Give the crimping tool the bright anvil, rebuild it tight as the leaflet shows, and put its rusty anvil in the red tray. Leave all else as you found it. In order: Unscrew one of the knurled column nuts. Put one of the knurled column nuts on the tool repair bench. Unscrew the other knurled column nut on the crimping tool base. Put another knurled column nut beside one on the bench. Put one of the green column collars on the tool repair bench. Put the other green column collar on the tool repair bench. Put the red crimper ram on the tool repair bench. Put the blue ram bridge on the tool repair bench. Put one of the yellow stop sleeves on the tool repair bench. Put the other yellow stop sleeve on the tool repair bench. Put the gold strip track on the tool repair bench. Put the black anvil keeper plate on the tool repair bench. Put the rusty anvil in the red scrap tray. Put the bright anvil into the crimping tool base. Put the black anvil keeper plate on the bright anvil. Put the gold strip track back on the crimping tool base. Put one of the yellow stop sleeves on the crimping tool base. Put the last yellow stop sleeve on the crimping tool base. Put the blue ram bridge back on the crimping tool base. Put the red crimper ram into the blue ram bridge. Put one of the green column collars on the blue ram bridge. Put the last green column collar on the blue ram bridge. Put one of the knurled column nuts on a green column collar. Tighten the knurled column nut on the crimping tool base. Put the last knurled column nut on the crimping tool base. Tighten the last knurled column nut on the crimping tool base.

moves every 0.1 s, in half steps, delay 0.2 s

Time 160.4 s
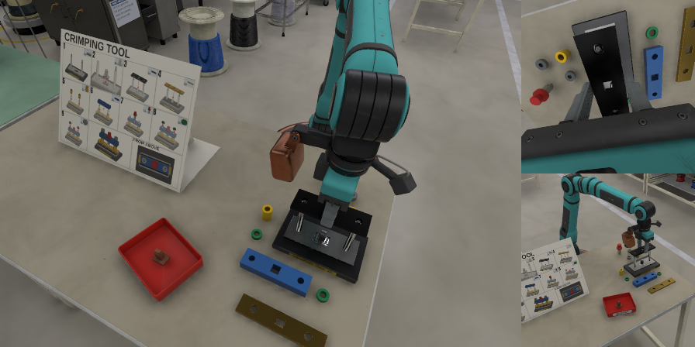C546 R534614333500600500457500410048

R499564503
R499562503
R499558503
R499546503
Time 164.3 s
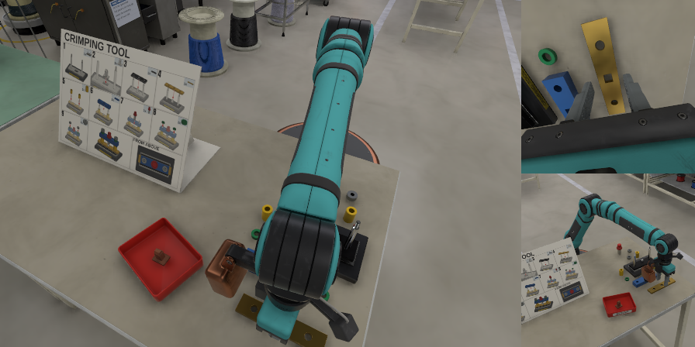C546 R511637293500600500457500410046

hold
hold
hold
R499498503500502500460
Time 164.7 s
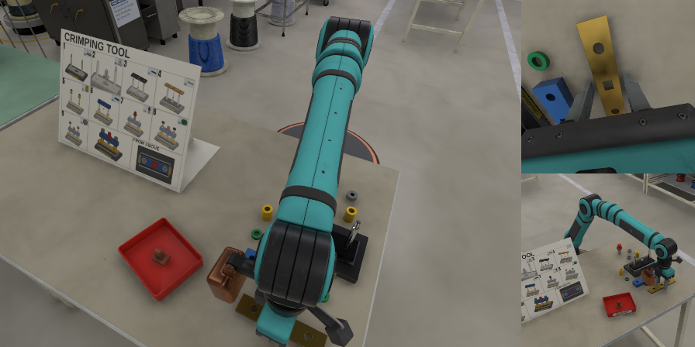C546 R511642293500600500457500410046

R499498503500502500460
R499498503500500500467
hold
R502494504
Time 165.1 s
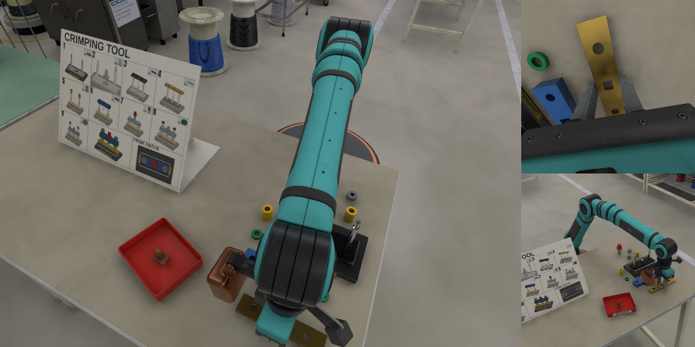C546 R511642293500600500457500410034

R507478514
R515458526
R525430548
R535408565
R541402578
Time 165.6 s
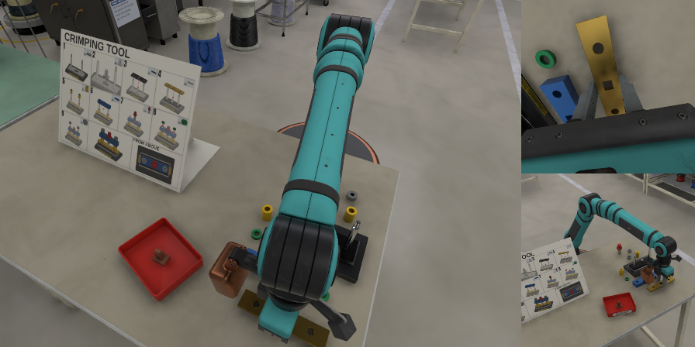C546 R512639295500600500457500410034

R546400582
R547404584
R547408586
R547410590
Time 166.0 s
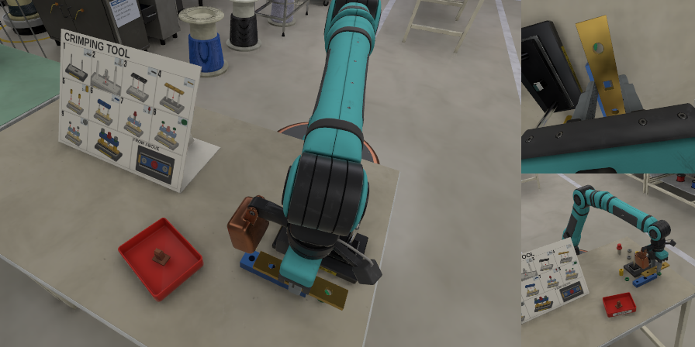C546 R519624308500600500457500410034

R548418592
R549432589
R547452584
R535484565
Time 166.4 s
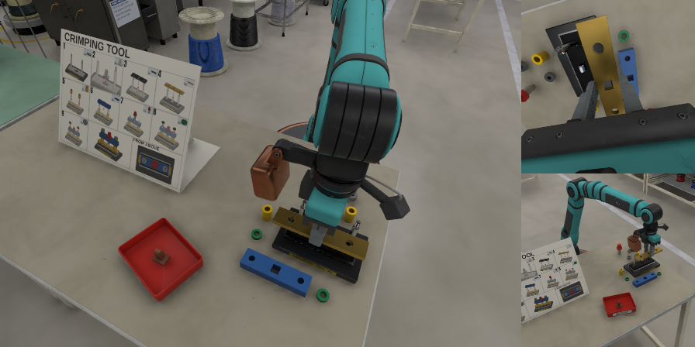C546 R527610323500600500457500410034

R522510542
R510518522
R504510509
hold
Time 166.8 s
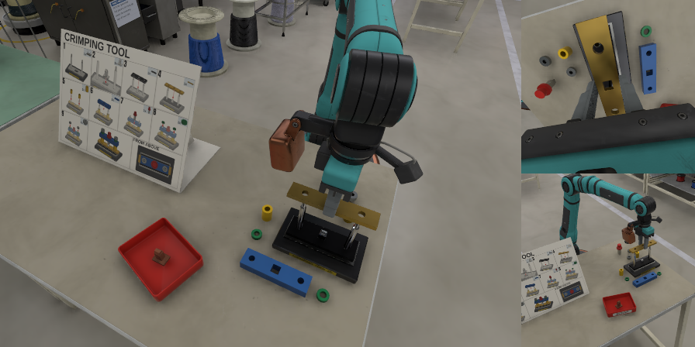C546 R533608333500600500457500410034

hold
hold
R499508503
R499522503
R499542503
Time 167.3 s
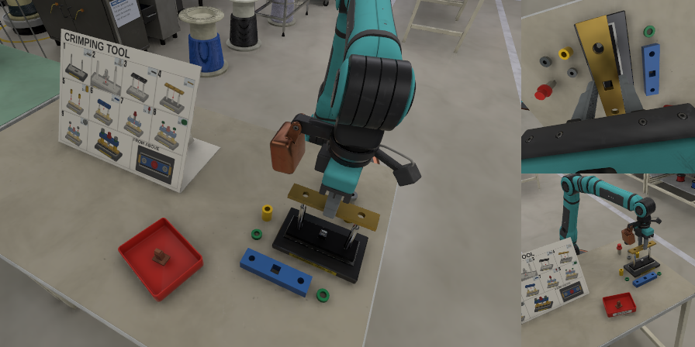C546 R534609333500600500457500410034

R499554503
R499564503
R499570503
R499572503
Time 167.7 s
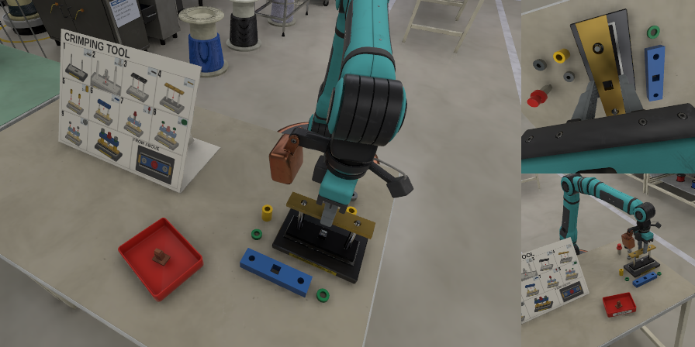C546 R534617333500600500457500410034

R499568503
R499556503
R499542503
R499522503
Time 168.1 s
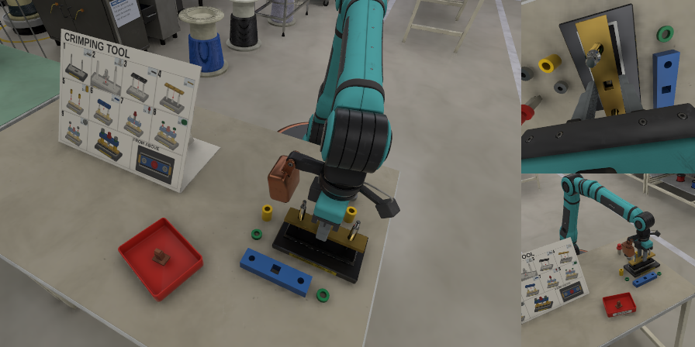C546 R534629333500600500457500410034

hold
hold
hold
R500498504500500500512
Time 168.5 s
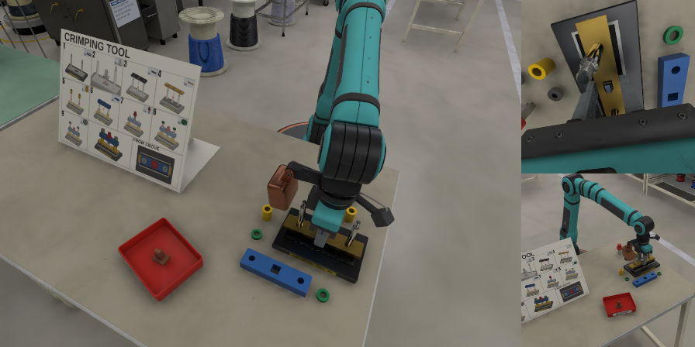C546 R534634333500600500457500410034

hold
hold
hold
hold
